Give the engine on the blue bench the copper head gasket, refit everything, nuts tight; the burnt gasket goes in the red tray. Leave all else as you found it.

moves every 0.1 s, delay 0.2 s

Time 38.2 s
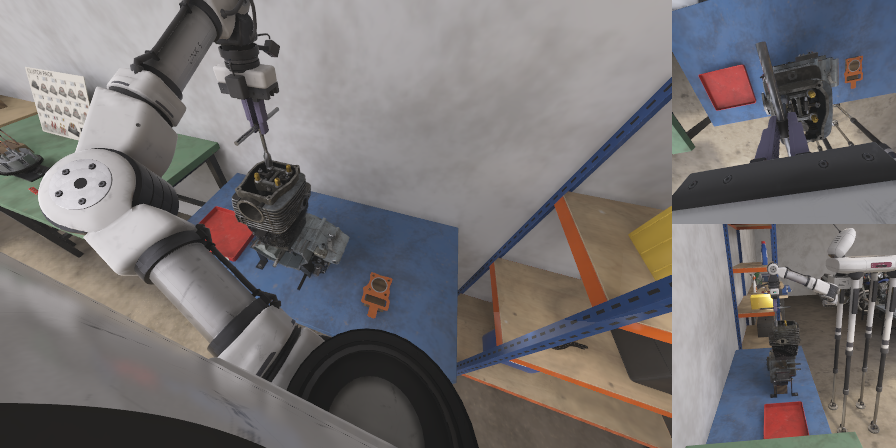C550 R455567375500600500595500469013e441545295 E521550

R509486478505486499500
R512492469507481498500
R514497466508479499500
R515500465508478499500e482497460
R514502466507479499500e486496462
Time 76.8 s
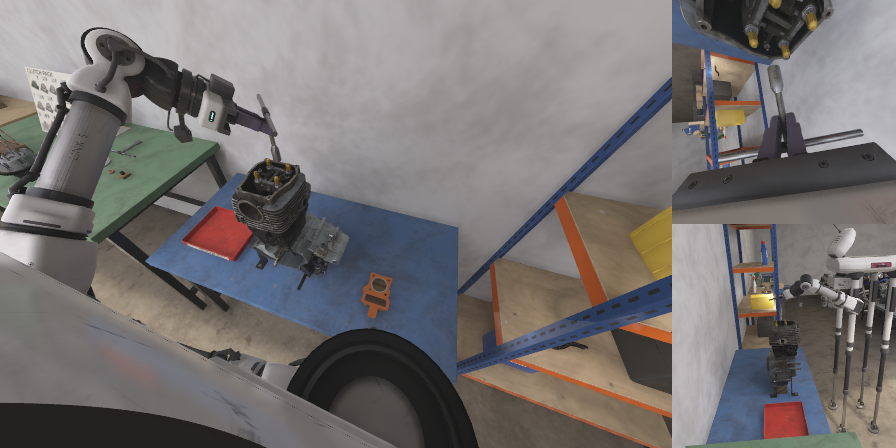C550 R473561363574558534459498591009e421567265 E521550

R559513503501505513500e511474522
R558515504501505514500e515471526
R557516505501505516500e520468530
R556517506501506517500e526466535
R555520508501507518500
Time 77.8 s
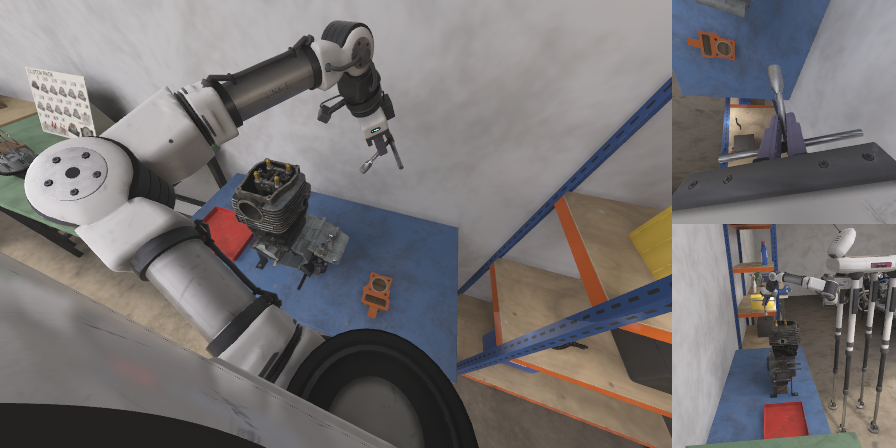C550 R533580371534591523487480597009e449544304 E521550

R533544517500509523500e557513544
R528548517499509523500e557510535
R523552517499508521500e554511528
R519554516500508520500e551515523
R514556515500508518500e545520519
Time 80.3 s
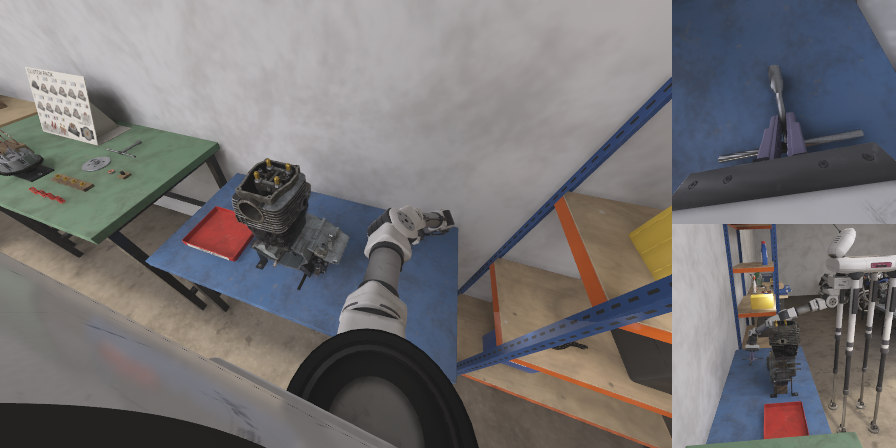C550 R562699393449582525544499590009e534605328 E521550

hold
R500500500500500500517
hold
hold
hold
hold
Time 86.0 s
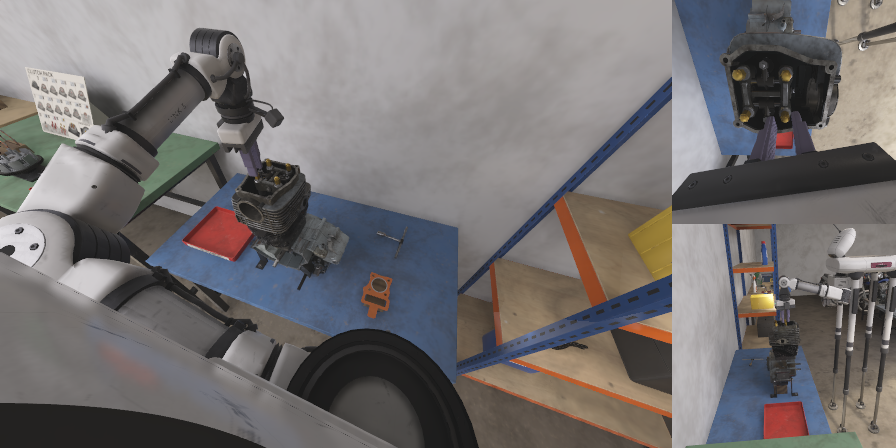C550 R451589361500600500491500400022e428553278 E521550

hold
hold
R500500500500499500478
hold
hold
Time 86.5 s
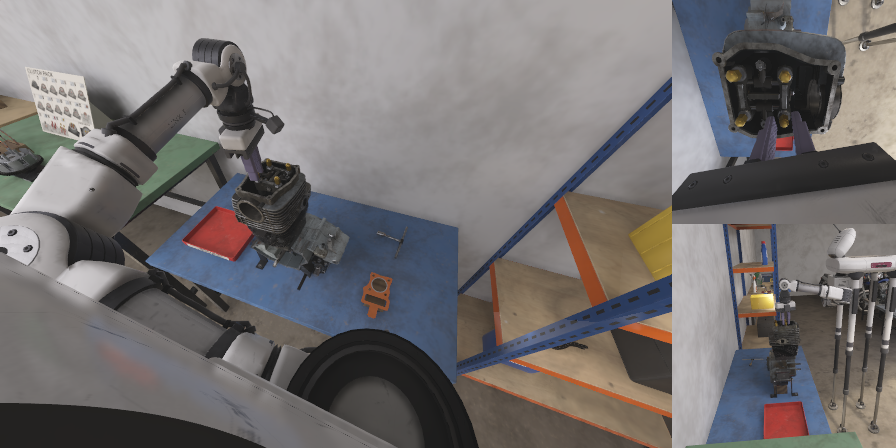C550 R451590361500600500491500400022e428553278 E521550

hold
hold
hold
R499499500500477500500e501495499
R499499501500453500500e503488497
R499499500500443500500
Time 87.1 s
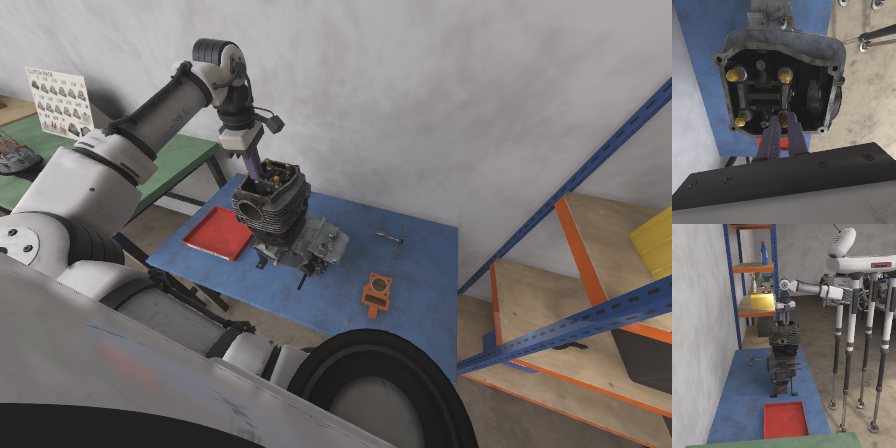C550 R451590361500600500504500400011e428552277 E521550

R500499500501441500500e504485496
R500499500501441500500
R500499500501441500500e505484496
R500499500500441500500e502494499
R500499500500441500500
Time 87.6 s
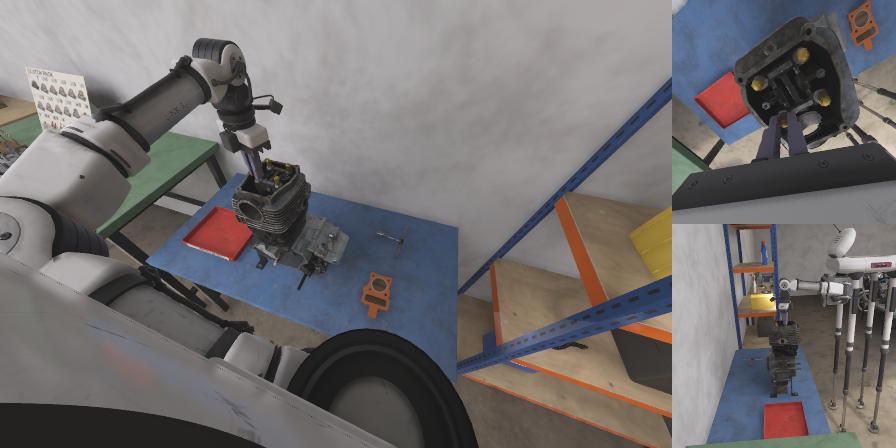C550 R451590361500600500590500457011e430545275 E521550

R500499500500441500500e501498500
R500499500501440500500e500501500
R500499500501440500500
R500499500501441500500e499501500
R501499500501441500500
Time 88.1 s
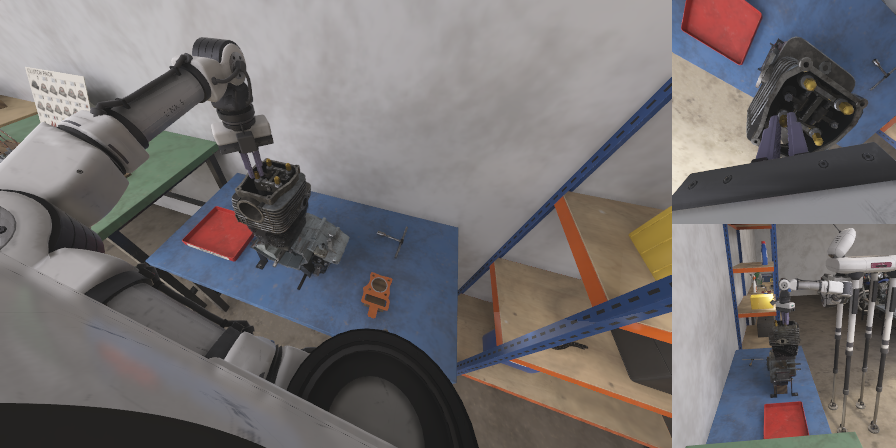C550 R451590361500600500579500562011e431544275 E521550

R501499500501441500500e500500500
R501499500501442500500e500501500
R500499500501448500500
R500499501501468499500
R501500501500488499500
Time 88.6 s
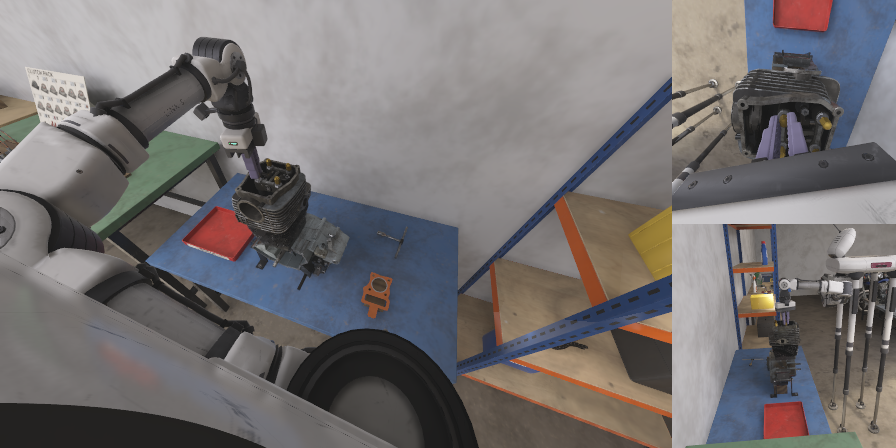C550 R451590361500600500485500599011e431544275 E521550

R501500501500498500500
hold
R501499501
R501494501e499504501
R501487501e498507504
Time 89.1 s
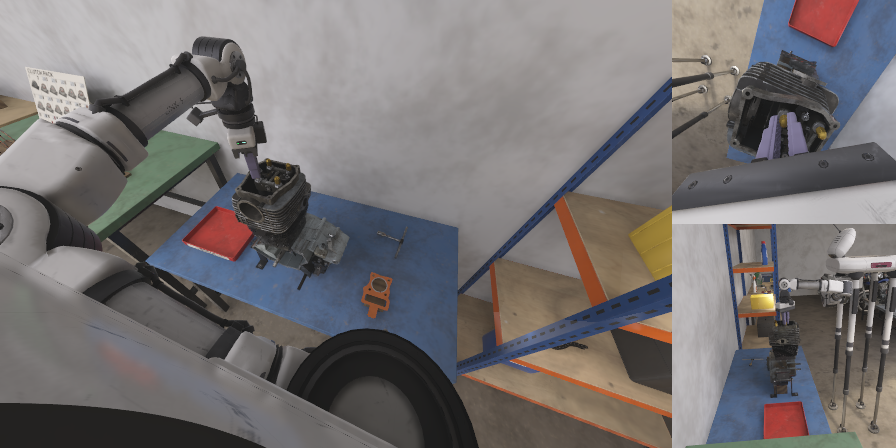C550 R451590361500600499474500597011e431543276 E521550

R505478500
R513474498500503500500
R533481495500508500500
R552493493500511500500e506500512
R562499493500513500500e507505519
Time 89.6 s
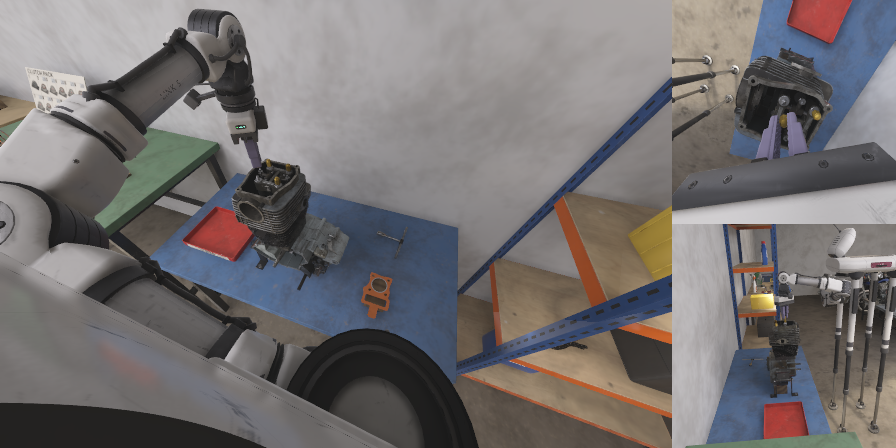C550 R458580361500600500479500598011e432543278 E521550

R564500492500513500500e509505523
R564501492500513500500e512500524
R563501492500513500500e516497525
R563500492500513499500e520495527
R564500492499513499500e523494528
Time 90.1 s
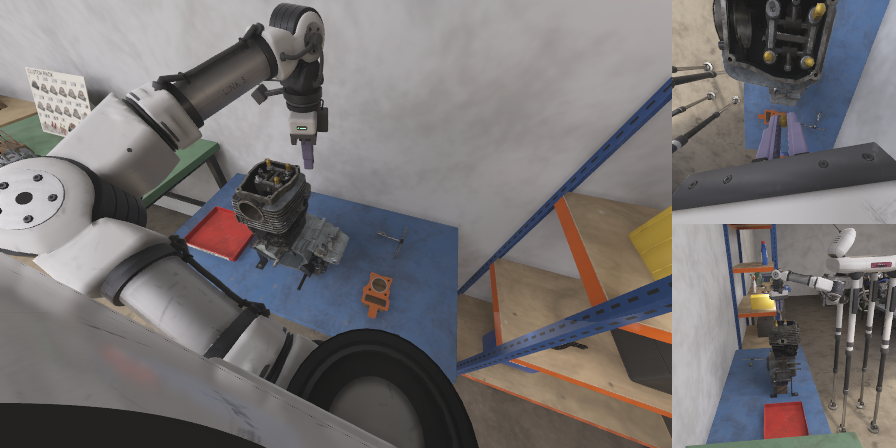C550 R492580357499600501503499600011e438543289 E521550

R564501492500513500500e527493530
R564501492500513500500e530494530
R563500492500513499500e533494529
R563500493500513499500e537495529
R563502493500513500500e540496529
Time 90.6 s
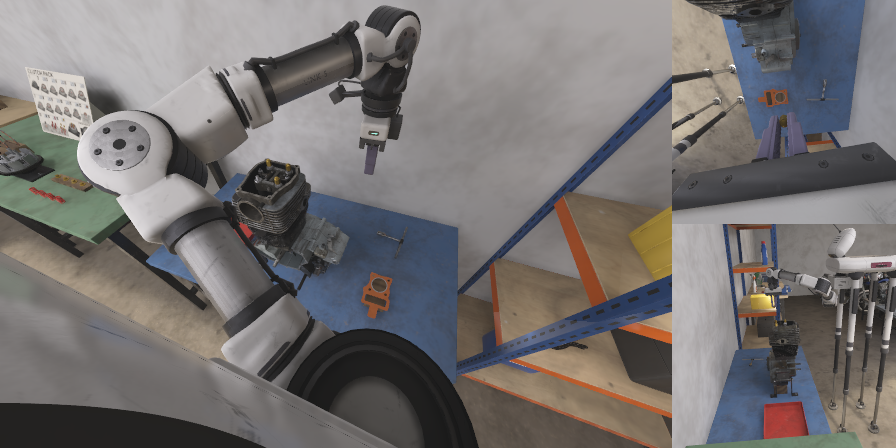C550 R526580353499600500528500596011e453539305 E521550

R563504493500514500500e544498529
R563508495500516499500e545503528
R562514497500518499500e547508527
R559523501501521500500e547513525
R555530504501524500500e546518523
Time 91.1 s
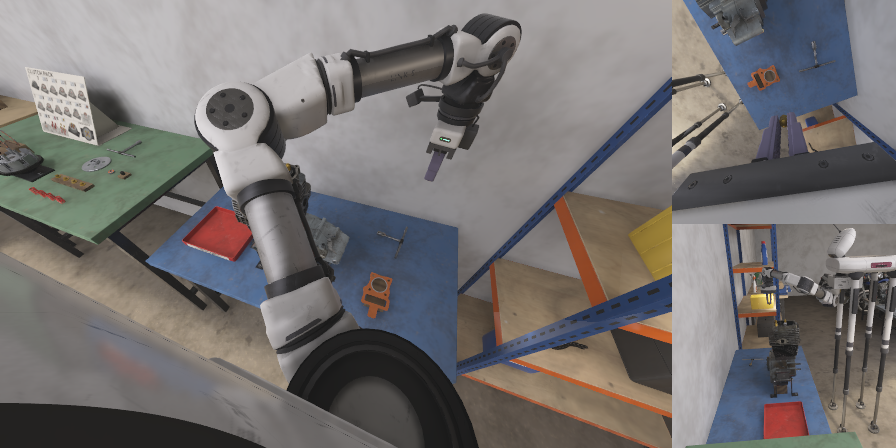C550 R560584351499600500554501584011e478539321 E521550

R549538507500526499500e542524521
R544544510500527499500e538528518
R538550513500528500500e534532515
R533553515500528500500e531532512
R530555517501528500500
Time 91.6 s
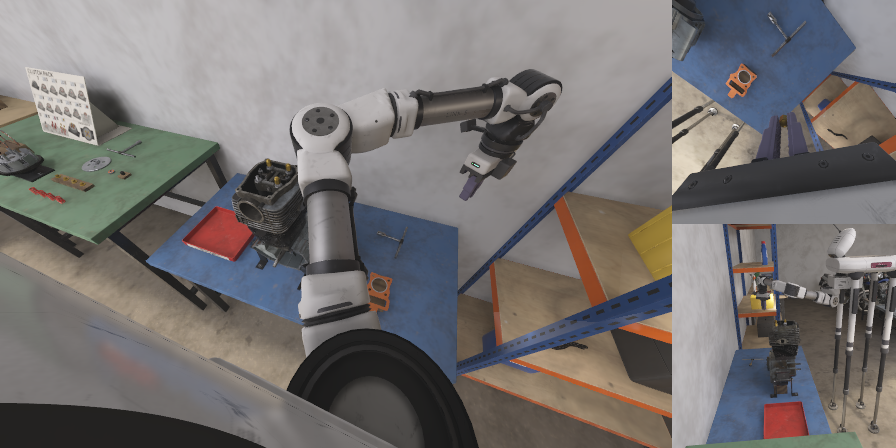C550 R586604355499600500587501550011e500552332 E521550

R529555517501528500500
R529555516500528500500
R529555516500528499500e532532502
R526557516501526499500e529530499
R523558515501524500500e529532497
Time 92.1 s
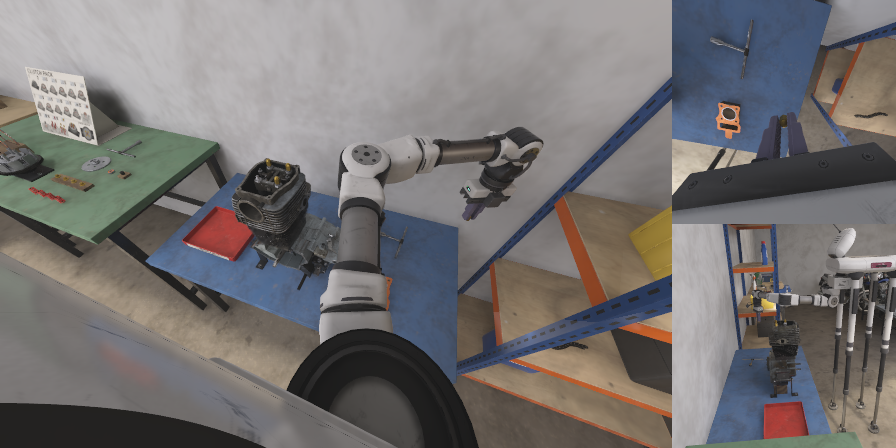C550 R602634363499600500600501500011e518570335 E521550

R518560512500519500500e526533495
R514562509500515500500
R509564507501510499500
R505565505501505499500
R501564504501502500500e514533490
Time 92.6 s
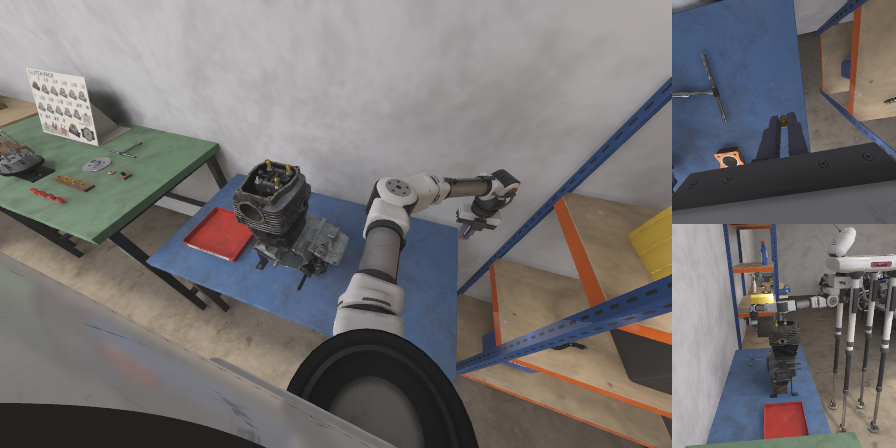C550 R612667368499600500595500468011e533589332 E521550

R499561502e514530489
R498550502e511527489
R498537501e509520491
R498523501
R499514501
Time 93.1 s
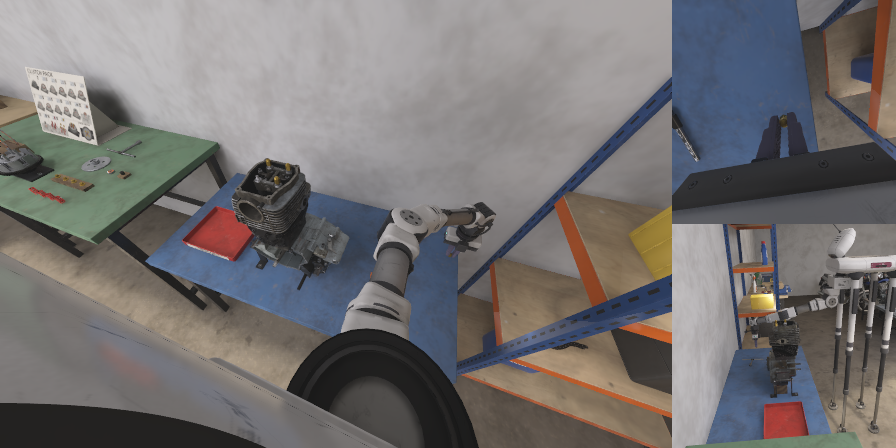C550 R612695369499600501594501466011e540604326 E521550

R499509501
R500508500
R500505500
hold
hold
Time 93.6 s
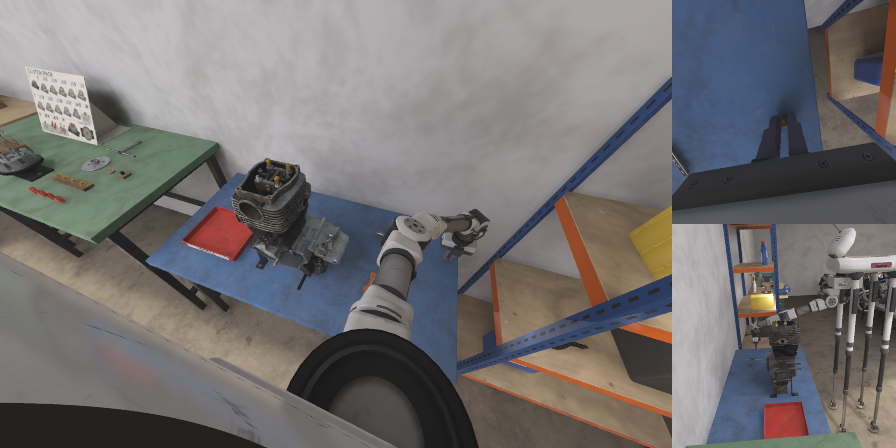C550 R612699370499600501594501466011e542607325 E521550

R500501500
hold
hold
hold
R500500500
hold
hold
hold
R500500500500500500515
R500500500500500500511
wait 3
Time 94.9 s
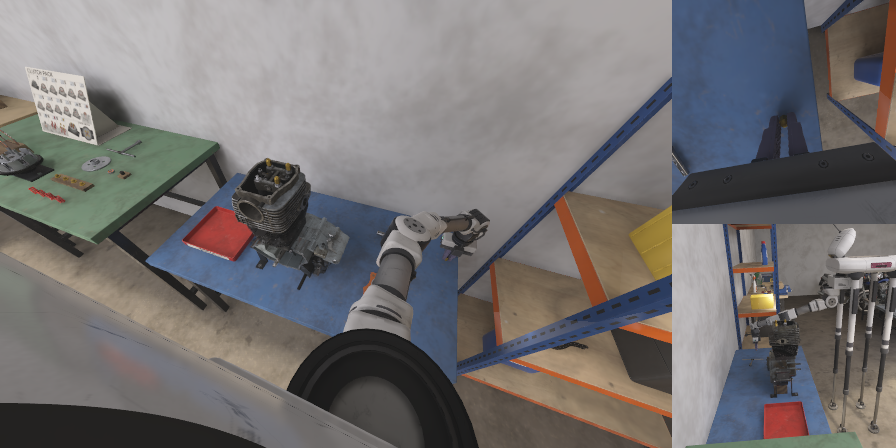C550 R612699369499600501594501466011e542606325 E521550

hold
R500497500
R500488500
R500475500500502500500
R499458500499507500500
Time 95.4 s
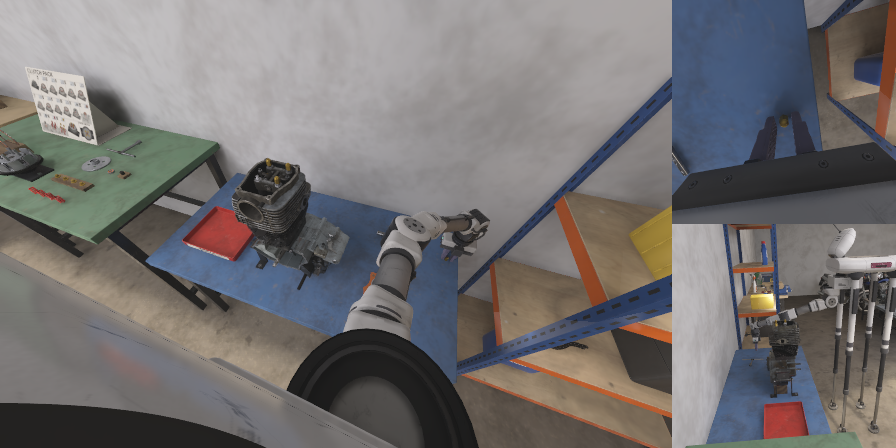C550 R612698369499600501594501466022e541605326 E521550

R499445500499511499500e482469514
R497439499499514499500e481465514
R494438498499517500500e481467511
R489438495499519501500e477467509
R484439492500521501500e475467509
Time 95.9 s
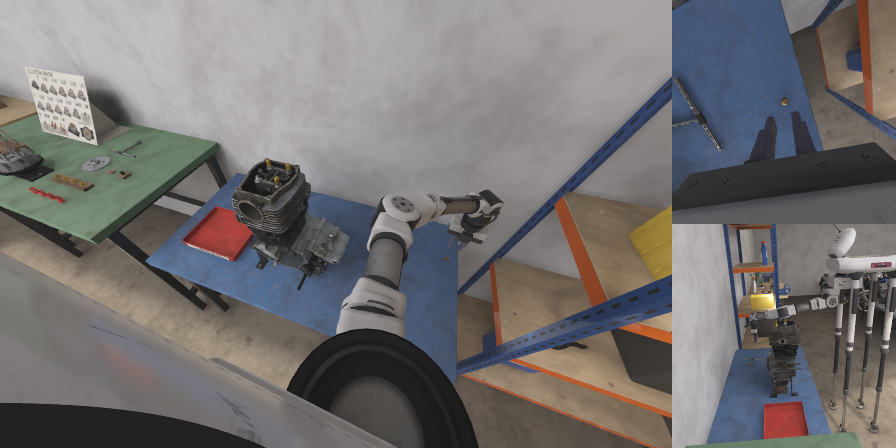C550 R611672369501600500587499450022e531590333 E521550

R479441489500523500500e469468508
R475443487499524500500e467467505
R472443487499524501500
R472445486499525501500
R473444486499525501500e471474498
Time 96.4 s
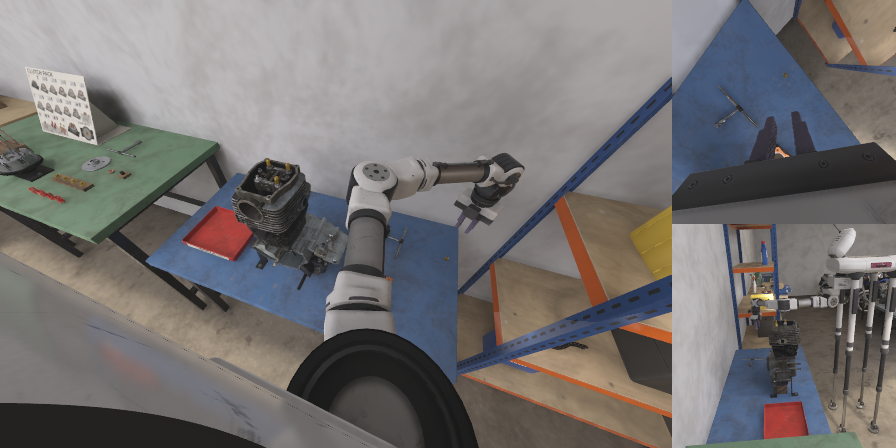C550 R601640364501600500559500420022e514572336 E521550

R472444486499525501500e472473496
R472444486500525500500e472472494
R471445487499524500500e472473492
R467447489499524501500
R462450491499524501500
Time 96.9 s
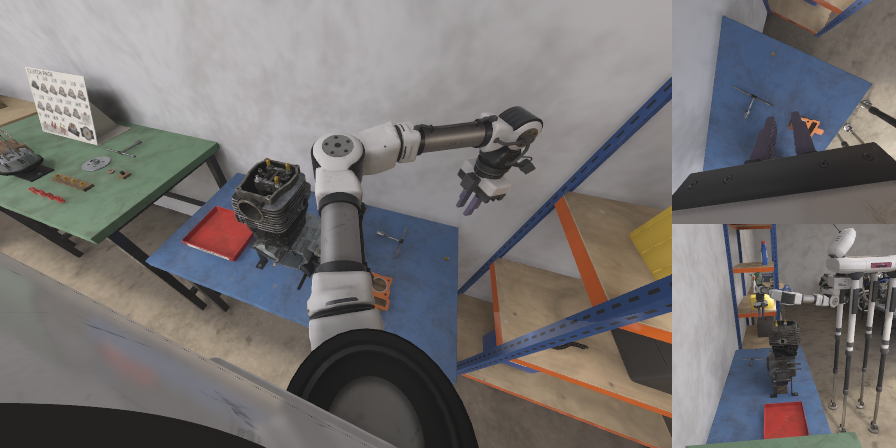C550 R586610356501600500517500402022e498558333 E521550

R456456495499523501500
R450462499499521500500e461490487
R444471503500519500500e457492484
R440479507500517501500e453487477
R438488511499514501500e455491476
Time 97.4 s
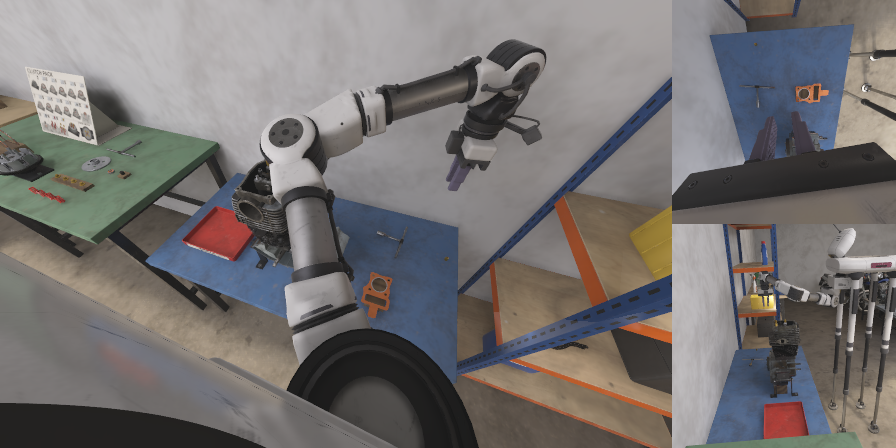C550 R563586353501600500476500403022e478551326 E521550

R438494513499511500500e456498475
R438499514499510500500e459497473
R438500515500509501500e463499473
R438500515500509501500e467503475
R438501516500509500500e470498472
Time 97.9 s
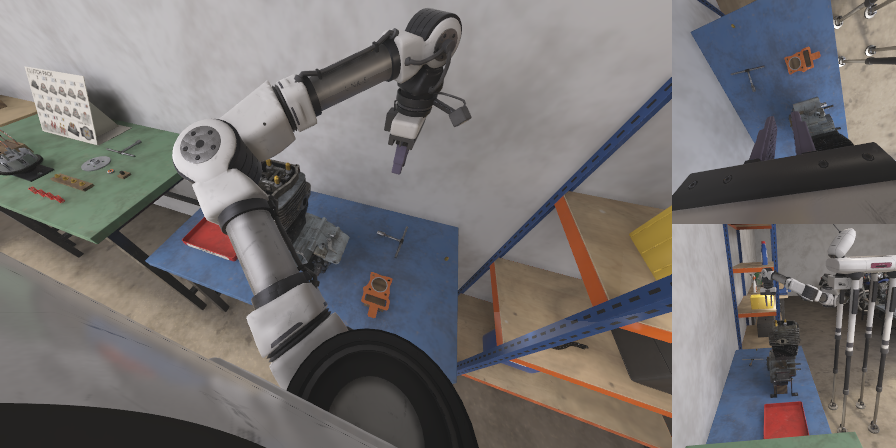C550 R530581359501600499454500411022e455548312 E521550

R438501516500508500500e474497473
R437500515500508501500e478504478
R438501515500509501500e481507482
R438501515500509501500e485496479
R438500515500509500500e488494481
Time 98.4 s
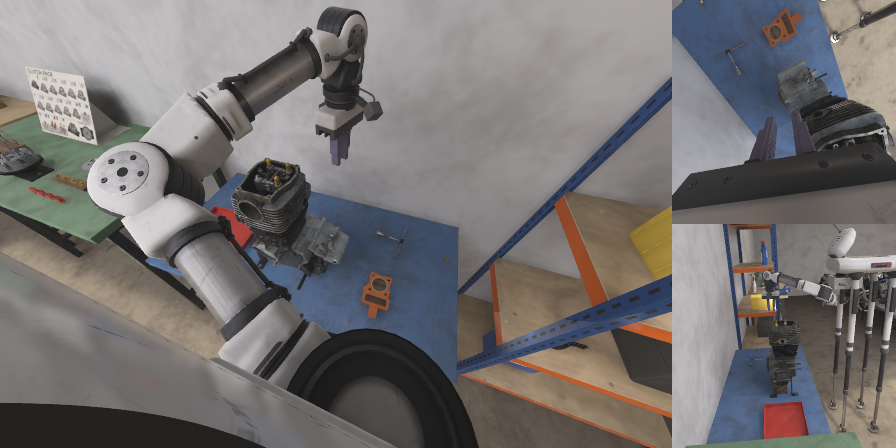C550 R496581366501600500440500420022e441550299 E521550

R438500515500509500500e490502487
R440501515500509500500e493506494
R446504513500508501500e495506496
R463510509500505501500e496507498
R482515505
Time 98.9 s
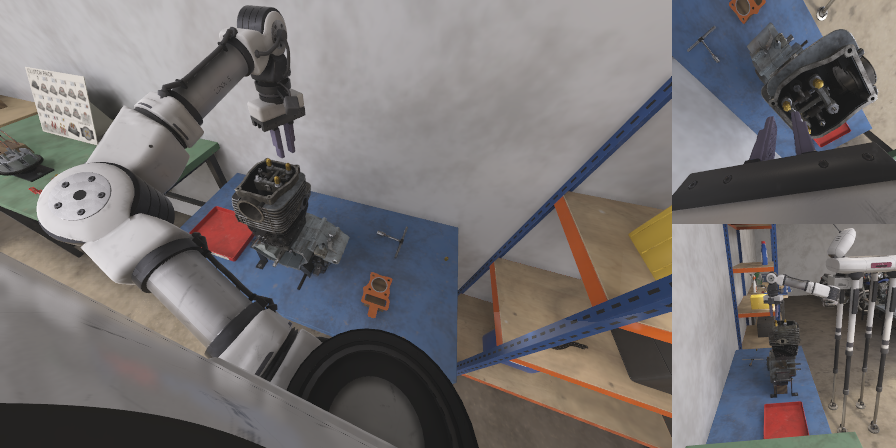C550 R463582374501600499428500431022e437551293 E521550

R494511502500501501500
hold
hold
hold
hold
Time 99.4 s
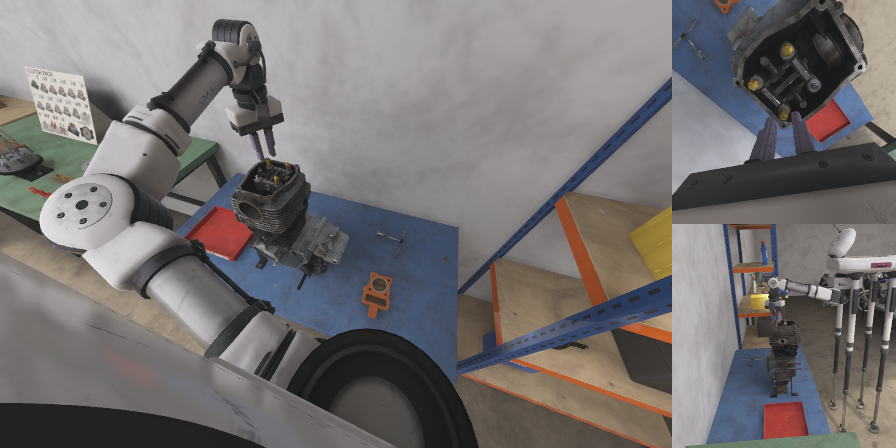C550 R455586375500600499425500434022e436553293 E521550

hold
R501500501
hold
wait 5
R500507499501500500500
R500513498501500500478
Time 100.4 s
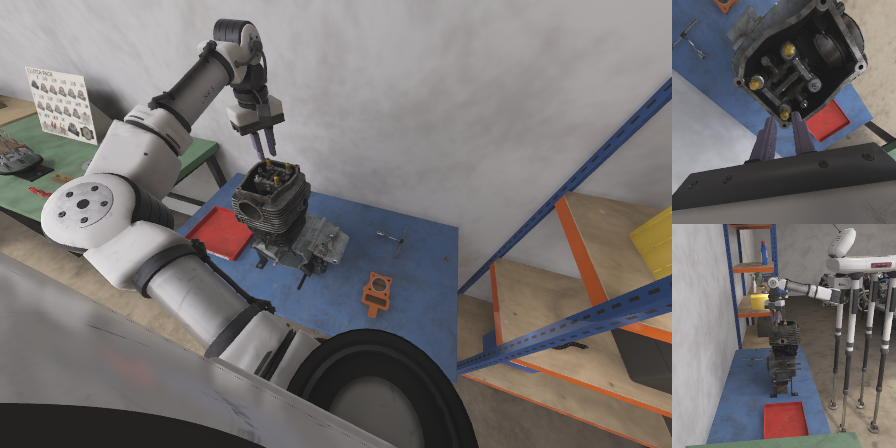C550 R455586376500600499425499433022e436553293 E521550

R500510498
hold
hold
hold
hold
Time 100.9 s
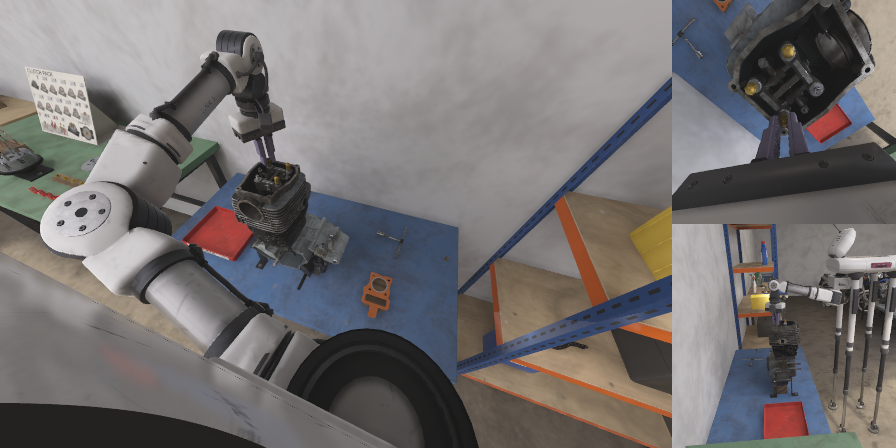C550 R455590375500600500425500433011e434555292 E521550

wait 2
R501500500501478499500e500496499
R501500500501455499500
R500499500500445500500e501492496
R500499500500443500500
R501499500501442500500e502489497
